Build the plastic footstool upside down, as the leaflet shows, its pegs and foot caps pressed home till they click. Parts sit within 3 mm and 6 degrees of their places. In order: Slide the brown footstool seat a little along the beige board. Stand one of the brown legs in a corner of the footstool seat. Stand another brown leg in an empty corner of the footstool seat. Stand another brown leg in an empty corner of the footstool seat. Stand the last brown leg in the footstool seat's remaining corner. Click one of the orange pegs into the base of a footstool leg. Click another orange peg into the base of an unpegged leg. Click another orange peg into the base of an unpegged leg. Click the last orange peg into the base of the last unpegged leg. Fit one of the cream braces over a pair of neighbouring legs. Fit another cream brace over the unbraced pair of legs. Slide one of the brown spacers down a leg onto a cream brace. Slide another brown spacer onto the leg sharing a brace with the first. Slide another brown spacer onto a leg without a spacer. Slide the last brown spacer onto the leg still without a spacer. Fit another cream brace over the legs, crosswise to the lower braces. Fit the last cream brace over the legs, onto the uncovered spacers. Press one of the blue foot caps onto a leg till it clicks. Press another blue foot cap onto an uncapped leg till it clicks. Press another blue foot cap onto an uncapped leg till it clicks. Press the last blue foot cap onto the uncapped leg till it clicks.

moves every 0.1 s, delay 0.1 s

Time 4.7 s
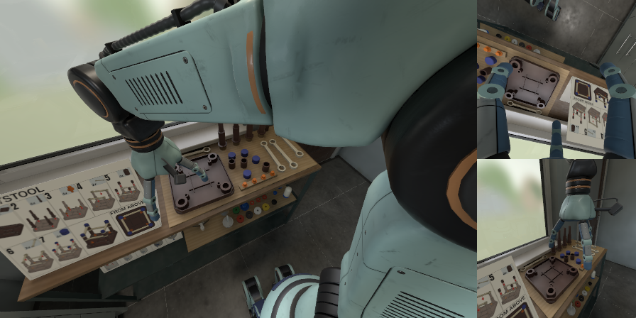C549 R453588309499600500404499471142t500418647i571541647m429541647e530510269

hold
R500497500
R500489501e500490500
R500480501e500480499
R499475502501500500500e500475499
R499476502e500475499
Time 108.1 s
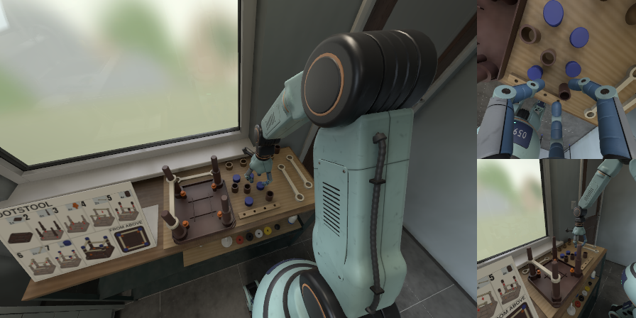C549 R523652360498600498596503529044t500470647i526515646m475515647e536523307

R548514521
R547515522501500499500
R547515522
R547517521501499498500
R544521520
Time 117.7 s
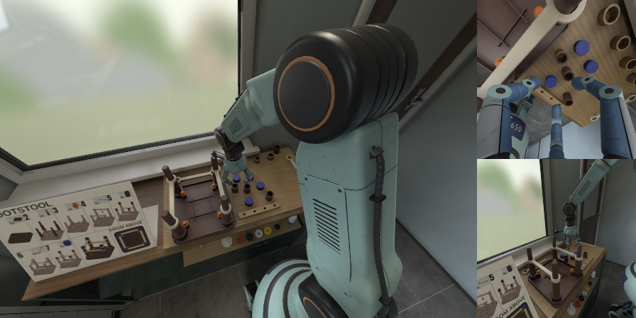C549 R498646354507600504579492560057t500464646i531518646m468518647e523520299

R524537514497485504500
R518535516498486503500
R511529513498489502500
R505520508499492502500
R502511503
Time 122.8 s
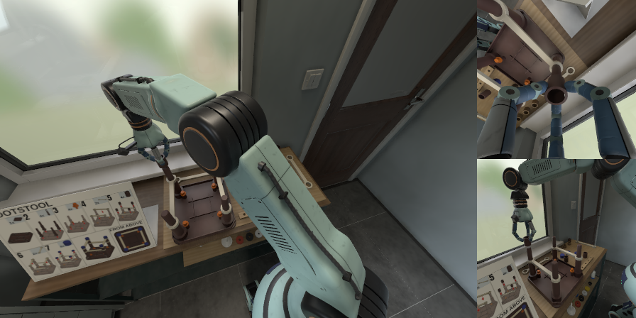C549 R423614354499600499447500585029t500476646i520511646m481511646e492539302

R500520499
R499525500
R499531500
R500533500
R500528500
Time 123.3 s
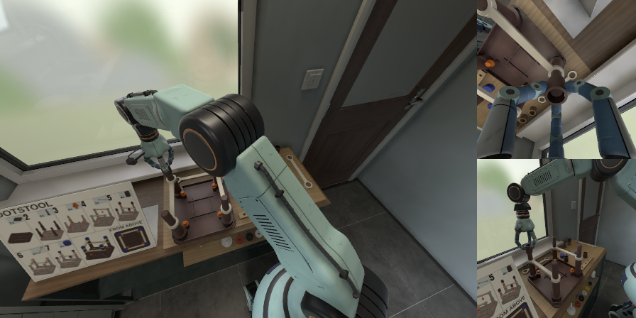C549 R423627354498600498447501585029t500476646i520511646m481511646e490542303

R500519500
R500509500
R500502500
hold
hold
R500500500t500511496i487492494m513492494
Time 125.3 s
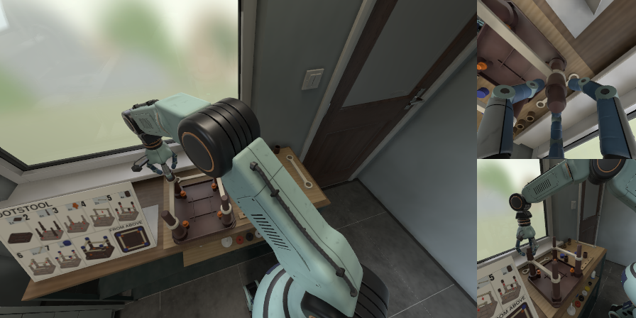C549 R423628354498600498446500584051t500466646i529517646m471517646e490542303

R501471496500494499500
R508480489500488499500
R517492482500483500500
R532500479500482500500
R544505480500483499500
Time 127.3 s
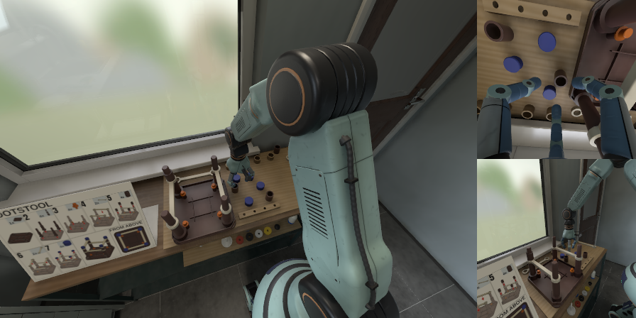C549 R494656361500600499400500506057t500464646i531518646m469518646e520528310

R491528505501496500500
R496515501
R498505500
hold
hold
R499508500t500504500i496498500m504498500
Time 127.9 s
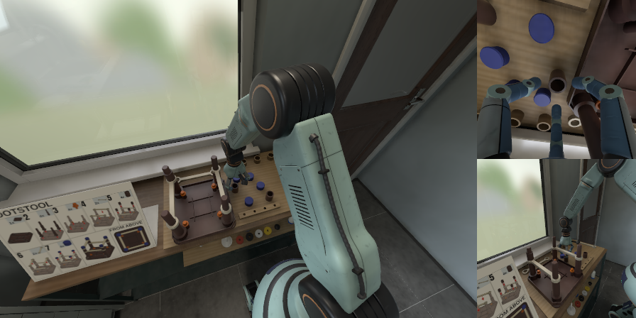C549 R491664362500600500400500503057t500464646i531518646m469518646e517533314

R498517500500501501500
R498520500i496498500m504498500
R499518500t500504500i496498500m504498500
R500510499i496498500m504498500
Rt500504500i496498500m504498500
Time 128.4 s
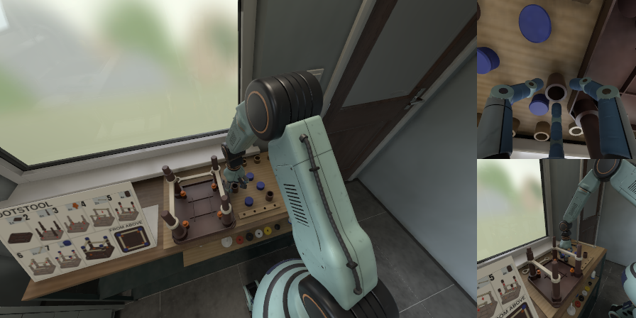C549 R491672362500600500400500504046t500469646i527516646m474516646e514538318

Rt500503500i496497500m504498500
Rt500503500m504498500
Rt500503500i497497500m504497500
Rt500503500i496498500m504497500
Rt500503500i496498500m504497500
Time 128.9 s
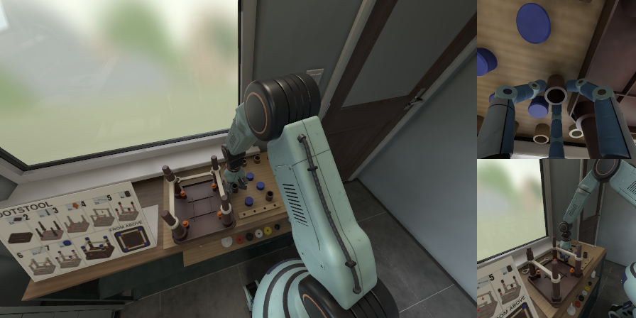C549 R491672362500600500400500504035t500474646i522512646m479512646e514538318

R500499500t500499500i499500500m501500500
R500489500t500504499i493496497m507496497
R500477500500499500500t500510496i486492493m514492493
R500465496500496500500t500515494i481489490m519489490
R500456492500493500500i482490491
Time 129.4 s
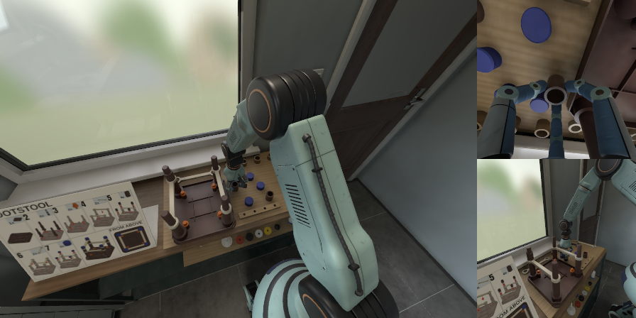C549 R491665362500600500400500502030t500475646i520511646m481511646e517532313

R499452487500493500500m517490491
R498452482500493500500
R493454479500492500500
R488455475499492500500
R483461473499492500500
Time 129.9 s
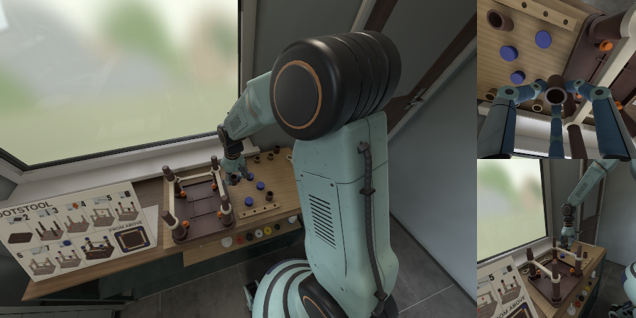C549 R489639353499600501401499488030t500475646i520511646m482511646e523517294

R477465471500492500500
R471470470500493500500
R466474470499493500500
R463479470499493501500
R461482470499493501500
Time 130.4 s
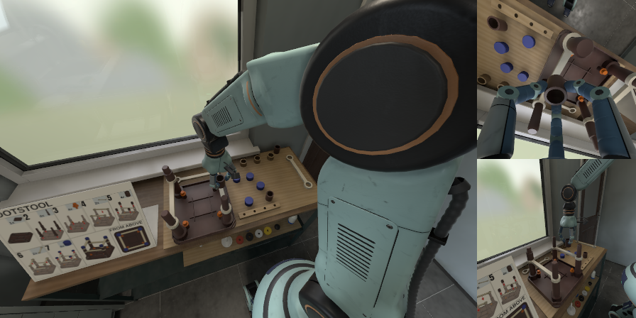C549 R474622336499600501403499474030t500475646i520511646m482511646e525512281

R461484470499493501500
R459485469500493501500
R459486470500494501500
R459486469499494500500
R460487469499493500500
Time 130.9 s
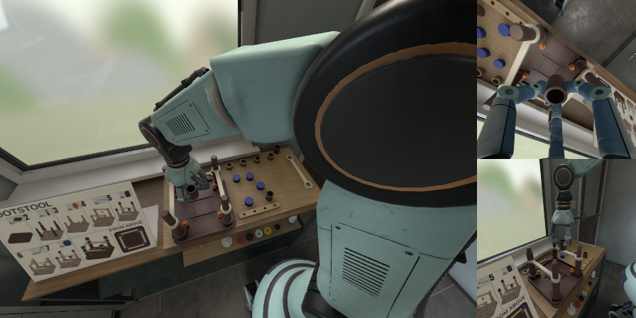C549 R452613319498600501407499462030t500475646i520511646m482511646e519512277

R464489471500492501500
R473493477500492502500
R482498484499493501500
R491501493
hold
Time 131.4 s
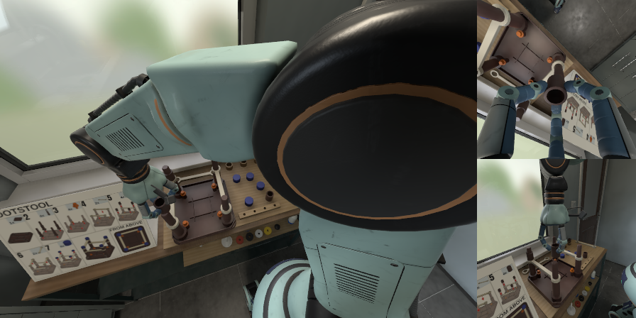C549 R437609306497600501413498450030t500475646i520511646m482511646e513514275

hold
hold
R500509500
R499518501500499499500
R499518501
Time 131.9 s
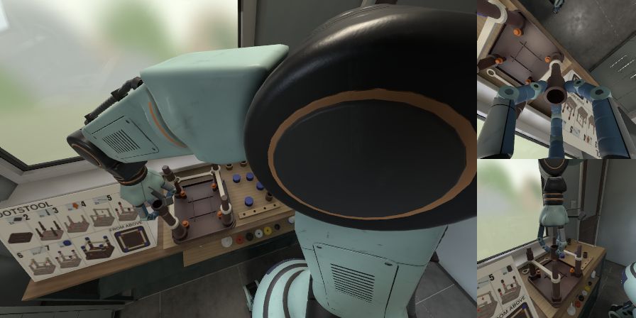C549 R437612306497600500413498450030t500475646i520511646m482511646e511515276

R499515500500500499500
R500518500
R500526500
R500532500
R500533500
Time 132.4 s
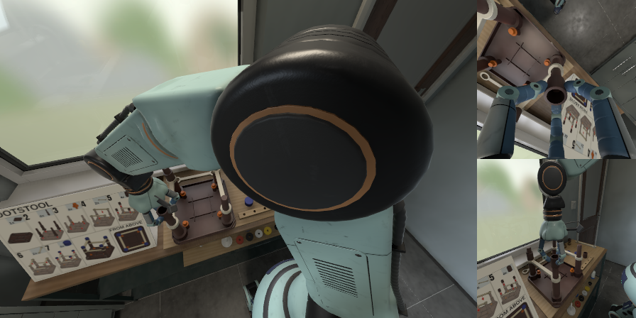C549 R436624306499600500414499450030t500475646i519511646m482511646e506518278

R500527500
R500519499
R500509499
Rt500514494i484490491m516489491
hold
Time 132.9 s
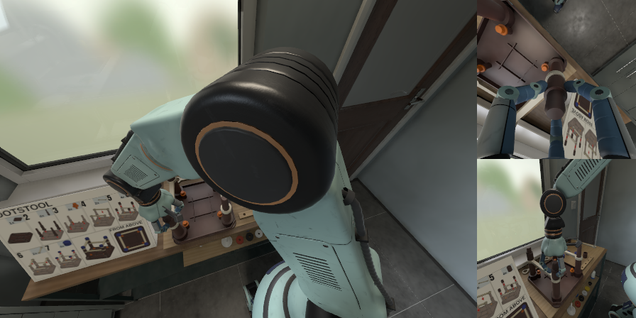C549 R436634306499600501414499450030t500475646i519510646m481510646e502520280

R501500500
Rt500511496i488493494m512492494
Rt500504498i496497498m504497498
Rt500499500i501501500m499501500
Rt500497500i503501500m497502500
Rt500496500i503502500m497502500
hold
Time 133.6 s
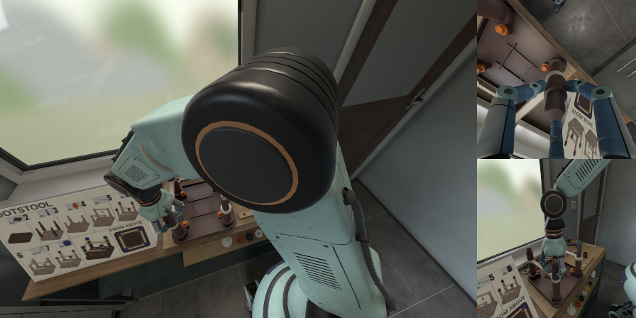C549 R436634306499600501414499450035t500473646i521512646m479512646e502520280

Rt500499500
Ri502501500m497502500
Ri502502500
Rt500499500
Rt500499501i502501501
Ri501501501
Rm499501500
R500498500t500494500i505503500m494504500
R500487500
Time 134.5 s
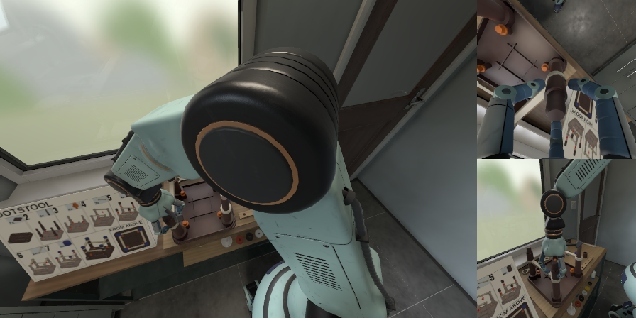C549 R436634306499600500414499450044t500470647i526515647m474515646e502520280

R500475500i505503500
R502467502500502500500
R507464506500504500500
R520476518500506500500
R533491529500508499500
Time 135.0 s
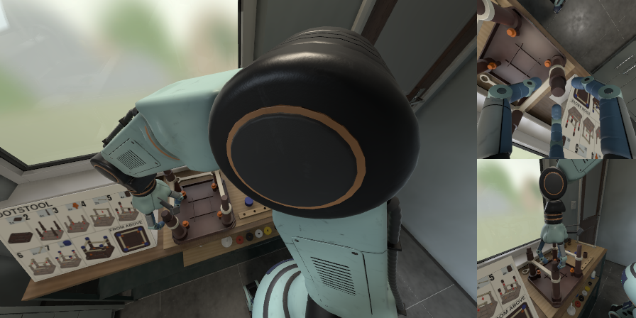C549 R439619309498600501412499453056t500464647i531518647m469518646e511515278

R539503534500508499500
R539508535500507500500
R539511534500507500500
R538513533500507499500
R538515532500506499500
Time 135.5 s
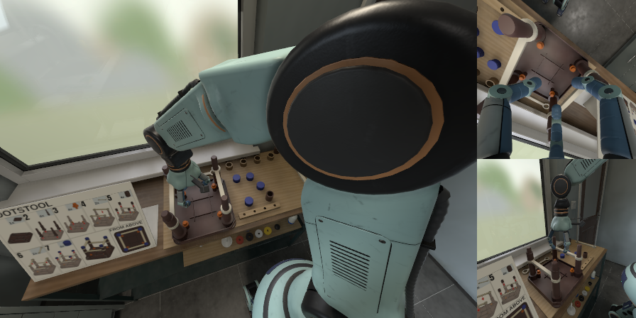C549 R460622327498600500406498466056t500464647i531518647m469518646e519514282

R538517530501506499500
R539519528501506499500
R541520526500506499500
R542521523500507499500
R543522520501507500500
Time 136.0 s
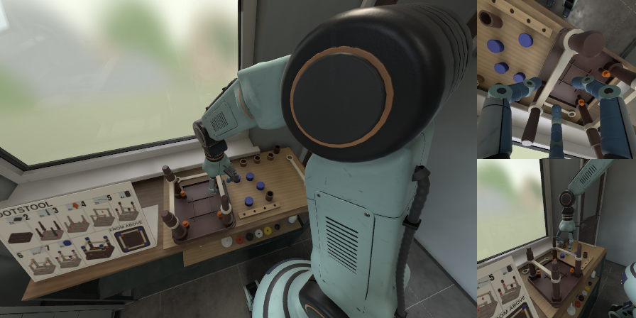C549 R482632343499600500403499478056t500464647i531518647m469518646e524515290

R544523515501506500500
R546523512500507499500
R546523509500507499500
R545523506501506499500
R546524503501506499500
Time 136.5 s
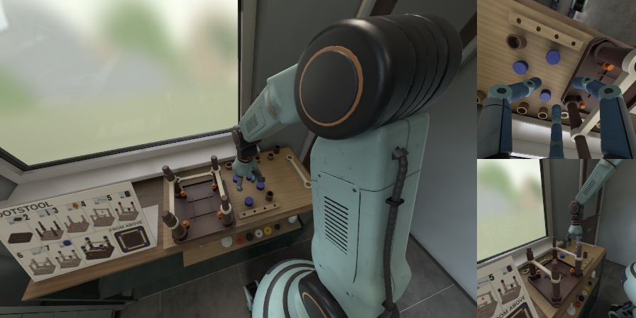C549 R507645351499600500400499490056t500464647i531518647m469518646e530518298

R545524501500506499500
R544526500500507499500
R539527499500507499500
R529526499500506499500
R516521499500505499500
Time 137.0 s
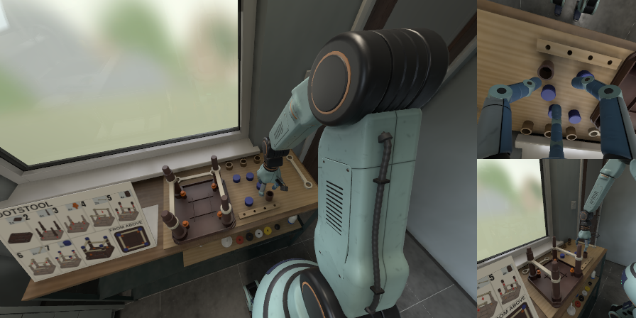C549 R530660351499600499400499503056t500464647i531518647m469518646e537523308

R506512499
R501504499501501500500
R500500500
hold
R500501500t500505500i495497500m504498500
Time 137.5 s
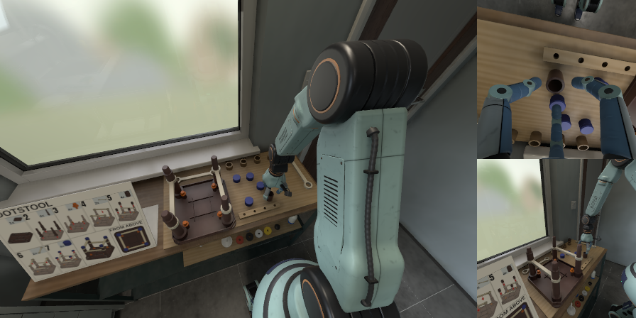C549 R533664351500600500400500506056t500464647i531518647m469518646e537524310

R501507500
R502515501499500499500t500505500m504498500
R502518501t500505500i495497500m504498500
R500516501t500505500i495497500m504498500
R500509500t500505500i495497500m504497500
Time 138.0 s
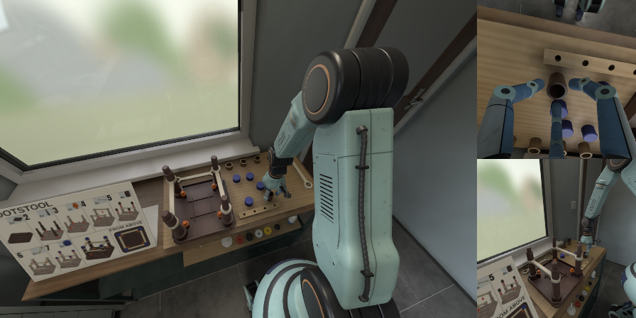C549 R533670351501600499400501506043t500471647i525515647m474516646e537529316

Rt500505500i495497500m504497500
Rt500505500i495497500m504497500
Rt500505500i495497500m504498500
Rt500501500i498499499m501499500
Rt500506497i491495495m508495496
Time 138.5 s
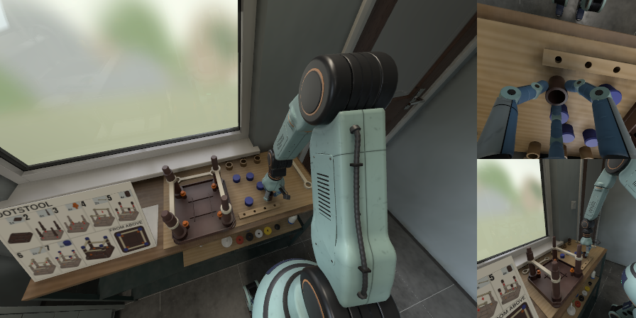C549 R533672351501600499400501506033t500477647i520512648m478513647e537529316

R500499500t500512494i484491491m515491492
R500489500t500515493i481488489m519489490
R498476500i482489490m519491491
R489466503
R479461506
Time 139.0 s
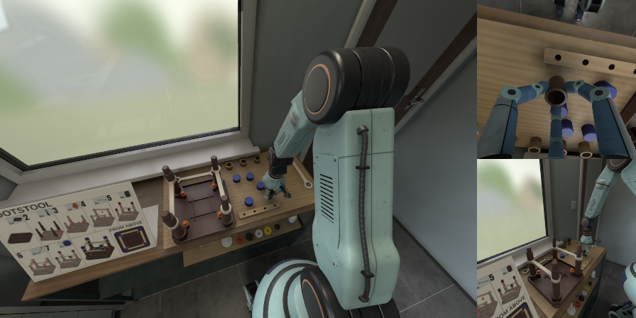C549 R532664351500600500400500507030t500478646i519511646m479512646e536524309

R470460508500499500500
R464461510
R462462510499499501500
R463463510499499501500
R464463511
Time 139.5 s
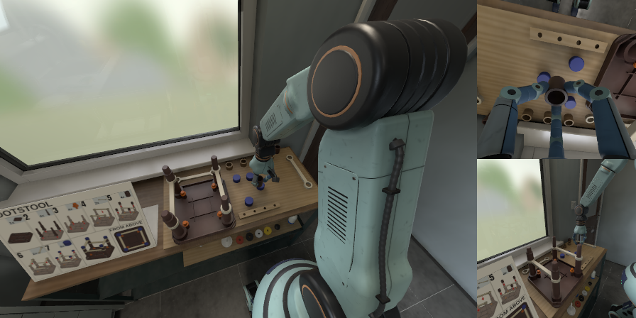C549 R514643356500600500400500505030t500478646i519511646m479512646e532517297

R464463511500499501500
R463462511
R463463510
R461464511499499500500
R459466511499498501500
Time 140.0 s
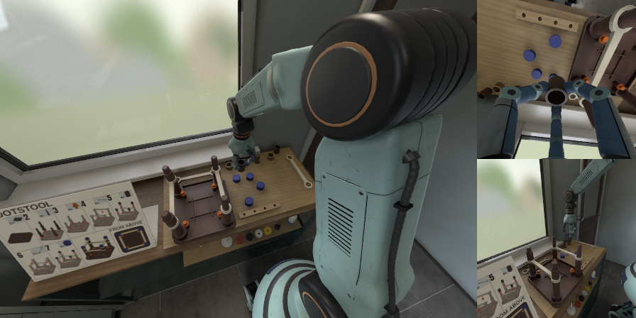C549 R494622361500600500400500504030t500478646i519511646m479512646e527516294

R457471512
R457476512500499501500
R465487510
R474495507500499501500
R487500503i483489491
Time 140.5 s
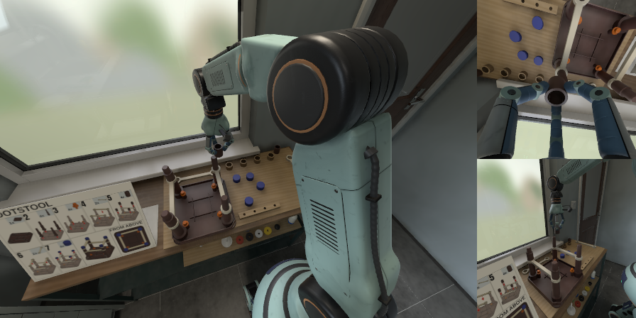C549 R473609367499600499400499502030t500478646i519511646m479512646e519521299

hold
hold
hold
R498509501501500499500
R497517501502500497500
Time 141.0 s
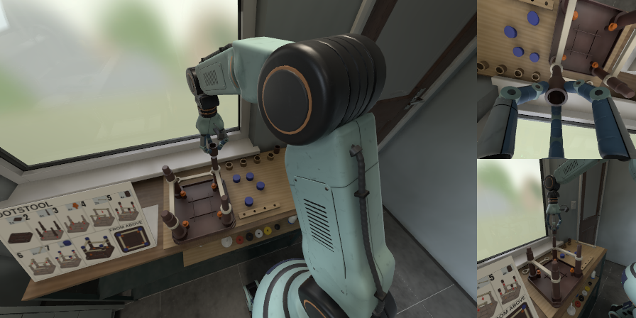C549 R471610367499600499400499501030t500478646i519511646m479512646e518522299

R498518500
R499515500
R500519499
R500525500
R500531500
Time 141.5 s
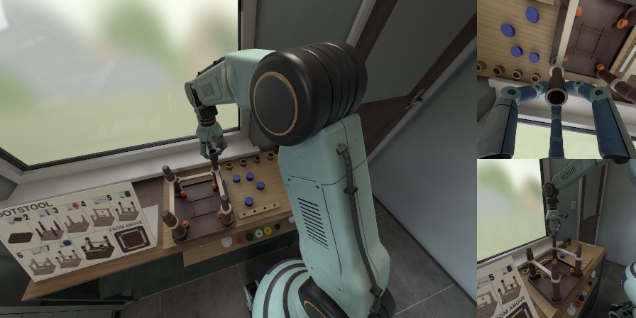C549 R470620367501600500400501501030t500478646i519511646m479512646e515524302

R500533500
R500526500
R501519500
R501510500
hold
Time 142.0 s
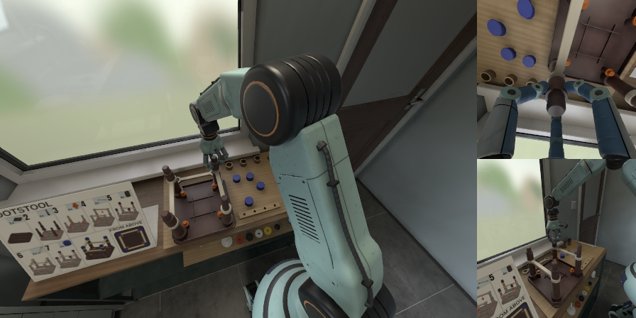C549 R470634368501600500400501501030t500478646i519511646m479512646e513528306

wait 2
Rt500507497i491494496m509495496
Rt500501500i499500500m501500500
Rt500498500i502501500m498501500
Rt500496500i503502500m497502500
Rt500495500i504502500m497502500
hold
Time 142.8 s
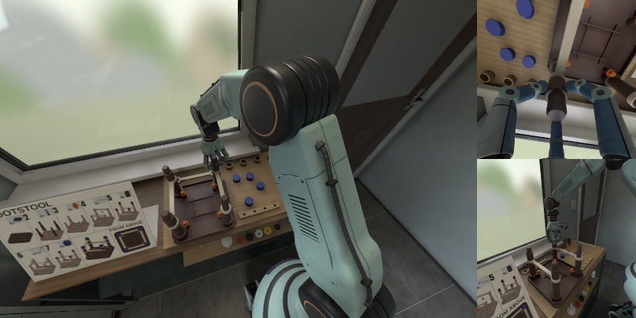C549 R470634367501600501400501501037t500474646i522513646m476514646e513528306

Ri503501500m499500500
Rt500498500i502501500m499500500
Ri502501500
hold
Rm500501500
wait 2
R500487500t500493500i506503500m494503500
R500474500
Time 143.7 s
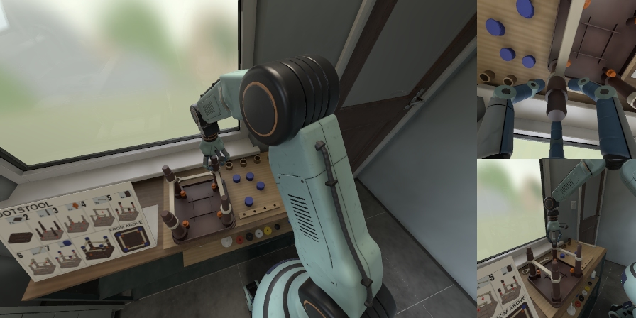C549 R470634367501600500400501501044t500470646i526515646m474515646e513527305

R500467500500502500500
R503465503500505500500t500498500
R514474511500510501500
R526485519500515502500
R536496525500517503500
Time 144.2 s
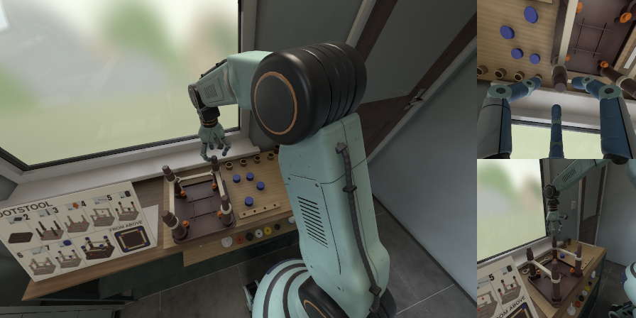C549 R474618371500600501401500512056t500464646i531518647m469518646e519523302

R541503529501516503500
R543509529501515502500
R543513528501515502500
R542517527501515501500
R541520525501515501500
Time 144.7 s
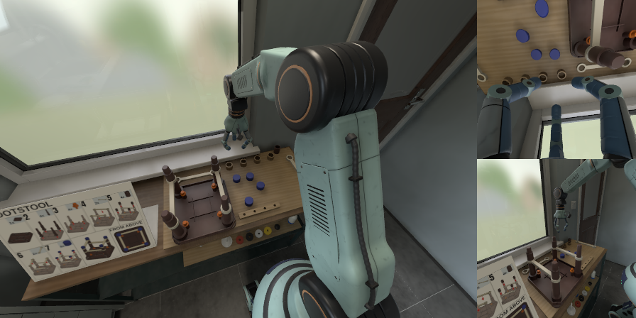C549 R497622386495600502409495541057t500464646i531518647m469518646e527526310

R541524525502515502500
R539525525502515502500
R538527525502515501500
R538528525502515501500
R537527525502514501500
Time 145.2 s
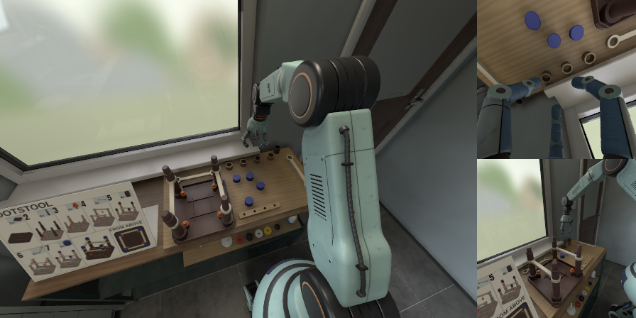C549 R518635400493600506425491565057t500464646i531518647m469518646e535534321

R537527526502514501500
R535526527502513501500
R535526528502513501500
R536526530502514500500
R535525531503513500500
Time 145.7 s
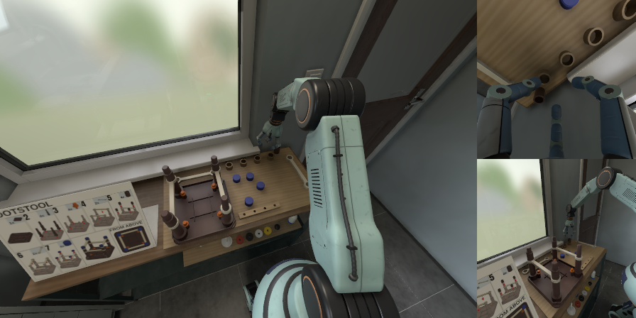C549 R539650416493599510445488582057t500464646i531518647m469518646e544549333

R534525531503513501500
R531525529503514501500
R522521521503513500500
R511516511502509500500
R503508504501505500500
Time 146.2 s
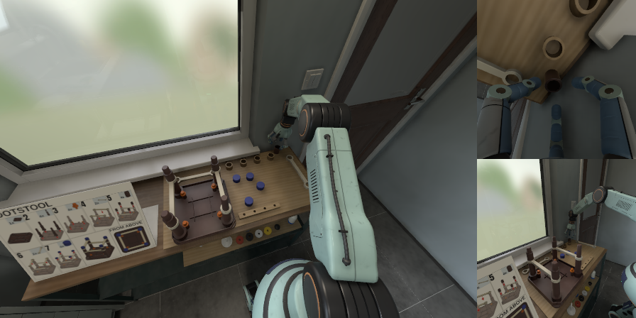C549 R554662430495599515467484593057t500464646i531518647m469518646e551565341

R500502502
hold
hold
R500508498501500500500t500505500i496498500m504498500
R500515497
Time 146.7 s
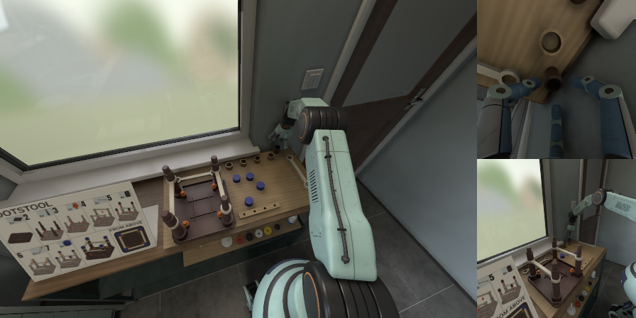C549 R555664431495599516469483594057t500464646i531518647m469518646e551566342

R500518498i496498500
R499516499t500504500i496498500m504498500
R499510500t500504500i496498500
Rt500504500i496498500m504498500
Rt500504500i496498500m503498500
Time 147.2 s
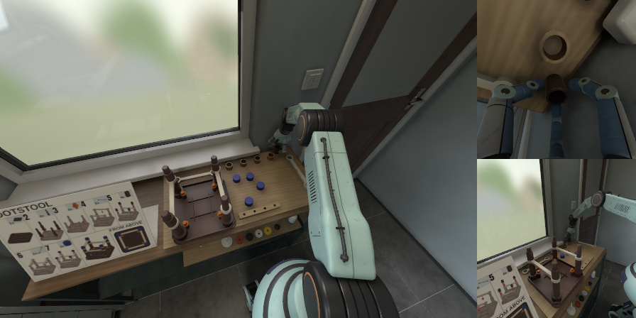C549 R554672430495599516469483594043t500471646i525515647m474515646e551569343

Rt500504500i496498500m503498500
Rt500504500i496498500m503498500
Rt500504500i496497500m503498500
R500498500t500502500i496497500m504498500
R500489500500499500500t500503499i496497498m504498499
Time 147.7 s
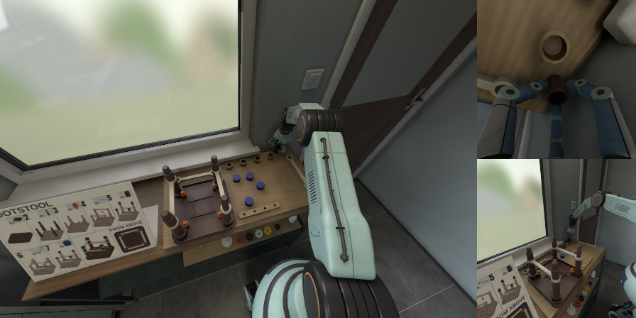C549 R554672430495598517469483594034t500476647i521512647m477513647e551569343

R499479498500497500500t500509496i488493494m511494495
R494473489500491500500t500515494i482490490m518490491
R487472478500485500500t500515493i482490490m518490490
R480473468500484500500m518490491
R475474462500485500500i483490491
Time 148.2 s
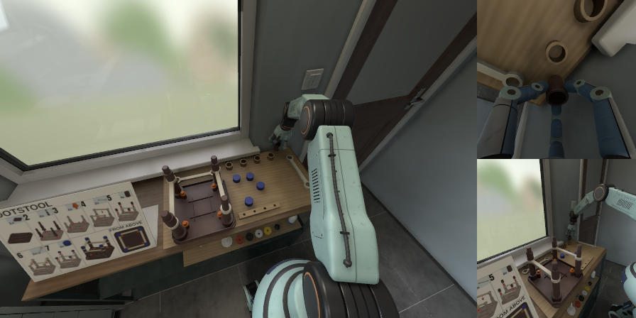C549 R550659423493598516454482587030t500478646i519512646m479512646e549553336

R473475458499485500500
R473478458499486500500
R473478458499486500500
R472478457499487500500
R473478457499487500500
